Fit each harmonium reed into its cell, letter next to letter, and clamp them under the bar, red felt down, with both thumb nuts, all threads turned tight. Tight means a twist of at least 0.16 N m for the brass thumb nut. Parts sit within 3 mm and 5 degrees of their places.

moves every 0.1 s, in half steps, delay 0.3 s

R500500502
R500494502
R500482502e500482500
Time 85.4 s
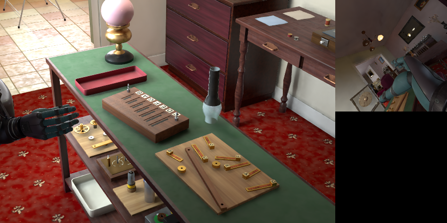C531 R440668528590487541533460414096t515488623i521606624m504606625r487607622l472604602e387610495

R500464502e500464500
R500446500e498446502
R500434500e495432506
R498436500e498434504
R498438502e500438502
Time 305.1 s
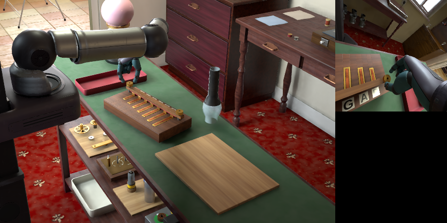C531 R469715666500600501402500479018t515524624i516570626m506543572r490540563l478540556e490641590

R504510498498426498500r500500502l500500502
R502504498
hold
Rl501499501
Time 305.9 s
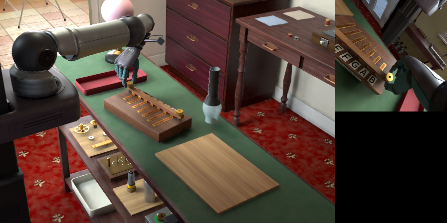C531 R470718666499600500442499419018t515524624i515570626m506543574r490540566l478539559e475642607

Rt500504500i501493500
R500500496t500504500i501493500
R498500496502520498500t500504499i500494498
R498498498502544498500t501509497i501490496m500500498r500500498l500500498
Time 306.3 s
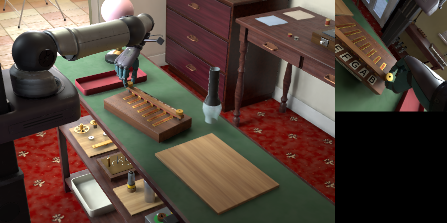C531 R470718666500600500442500419012t515528624i515565626m506543574r490540566l479539560e475642607

R498496498502576500500t501514495i502485494m500500497r500500497
R498496498500598500500l501500497
R496494498500612500500t502514496m500500497r500500497l501501497e571508411
R496494498500616500500i502486496m500500497r500500497
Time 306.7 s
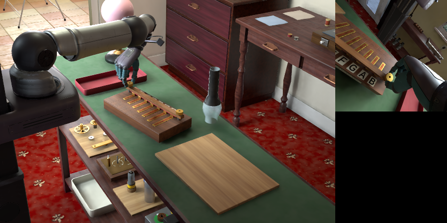C531 R469718666501600500430501428010t515529624i515563625m506544573r490540565l479539559e477642605

R496494498502618500500m500500497r500500497l500500498
R494496497502620500500m500500497r500500497l500500498
R494496495502620500500e556482385
R494496495502618502500i502487496m500500497r500501497l500501498
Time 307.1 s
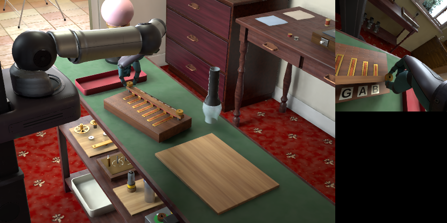C531 R469718666501600499401501484010t514529624i515562625m506544569r490540561l479540555e488642592

R496496496504614500500
R498498496504608500500t504515496m500500497l500501498
R500496496502598500500m500500497r499501498
R502496496502586500500
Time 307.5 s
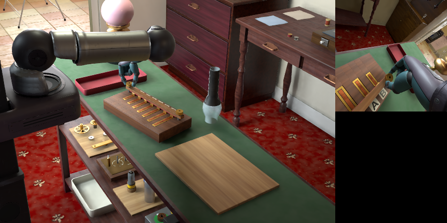C531 R469718666501600499419502559010t514528624i515562625m506544566r491541558l479540553e500637570

R502498498502574500500
R500502498502562498500m500501499r500502499l500501499
R500500498502542498500e443396567
hold
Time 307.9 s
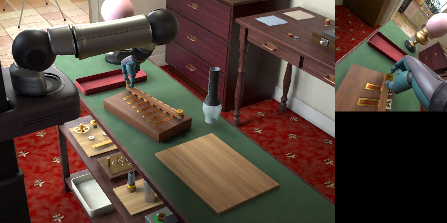C531 R469718666500600499456501590010t514529624i515562625m507544563r490541556l478541552e500624568

R500500498500508500500
hold
hold
R500498498t502513497i502489497
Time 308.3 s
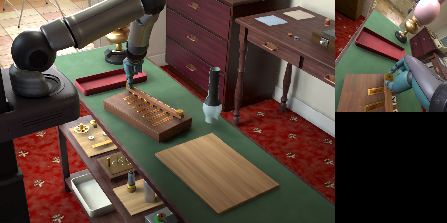C531 R470718666500600500478500598010t515529624i515562625m507545562r490543556l478542551e492605578

R498498498500496500500t501505499i501495499
R498494496500474500500t500499500i500501500e541566452
R500488496500450500500t500497500i499503500
R501482494500424500500t500496500i499505500
R499478494502404502500t500494500i500507500m500499504r500498504l500499503
